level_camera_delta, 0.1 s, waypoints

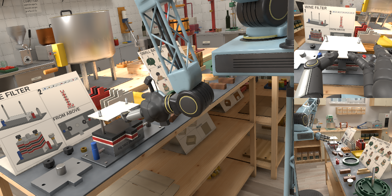R -101 322 870, -74 28 61, 64 0 77, 25, tips 0 -26 175, 30 99 175, 0 23 177, -30 99 175. Base. Camera 472, -4 30 95, 99 13 0

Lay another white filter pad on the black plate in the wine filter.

R500550500499500500485t500521492i500500500m500470487r500500500 B500500500
